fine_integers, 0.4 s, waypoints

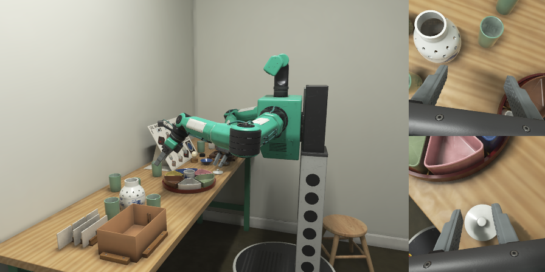R 387 3 56, 36 48 -80, 80 -60 0, 40. L 530 436 189, 58 7 -81, 12 -99 0, 78. Base. Camera -59 1612 559, 30 -93 -20, -95 -31 -1
38737,335,5630,-24462,-12280,-8192,3988,52952,43558,18933,-29516,-1801,-9574,7773,0,0,0

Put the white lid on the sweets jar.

38758,-162,2856,-24330,-12326,-8200,3988,52931,43415,18918,-29538,-1777,-9554,7773,5,14,-1
